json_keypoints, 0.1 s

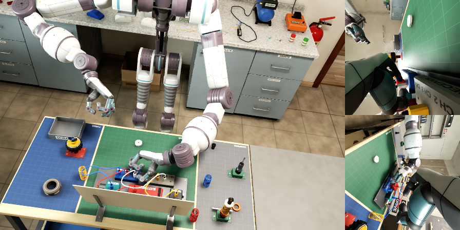R 570 -216 207, 81 -11 -58, 14 99 1, 12, tips 24 36 133, 26 81 135, 9 54 93. L 764 -14 60, 61 -56 -56, 64 77 -6, 12, tips 23 -35 133, 26 -79 136, 9 -55 84. Base. Camera 1475 116 1293, -67 0 -74, -10 99 10
{"right": {"points": [473.2, -202.4, 276.3, 568.1, -231.4, 206.9, 572.5, -200.1, 207.1], "thumb": [24.0, 35.6, 133.0], "index": [25.9, 81.4, 134.9], "middle": [8.8, 53.9, 92.9]}, "left": {"points": [690.3, 53.3, 126.9, 774.2, -1.6, 59.1, 753.8, -26.1, 61.1], "thumb": [23.4, -34.9, 132.7], "index": [26.5, -79.2, 135.8], "middle": [8.5, -55.1, 83.7]}, "base": [0.0, 0.0, 0.000]}

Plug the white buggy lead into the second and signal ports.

{"right": {"points": [473.2, -202.4, 275.4, 568.0, -231.5, 206.0, 572.5, -200.1, 206.1], "thumb": [24.3, 35.3, 132.9], "middle": [8.8, 53.9, 92.7]}, "left": {"points": [685.7, 57.5, 128.5, 768.9, 1.8, 60.6, 749.8, -21.0, 62.6], "thumb": [24.4, -37.2, 133.2], "index": [26.2, -78.9, 135.5], "middle": [8.6, -54.7, 90.6]}}
